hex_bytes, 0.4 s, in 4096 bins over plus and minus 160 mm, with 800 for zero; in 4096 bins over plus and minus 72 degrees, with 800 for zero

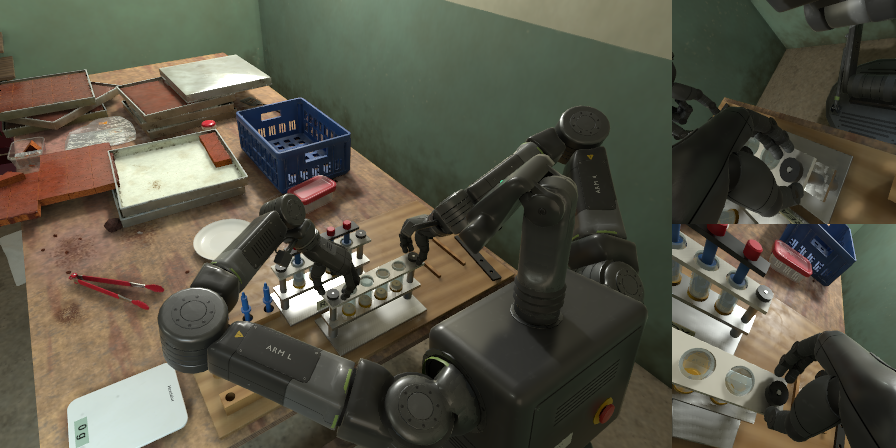R 195 713 782, 0 100 -1, -40 1 92, 35, tips 15 22 124, 23 71 125, 6 72 125, -10 40 66, -22 39 60. L -2 713 657, -1 100 0, -100 -1 10, 34, tips 15 -22 125, 24 -71 125, 6 -71 125, -10 -40 66, -21 -40 59. Base. Camera 886, 0 62 78, 100 -1 0

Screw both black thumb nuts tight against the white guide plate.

7FC7F67FF8008023A9A408008008008008008008008008008008008008008008007F17FF8017FE7FB381A3C80080080080080080080080080080080080080880680F800800800
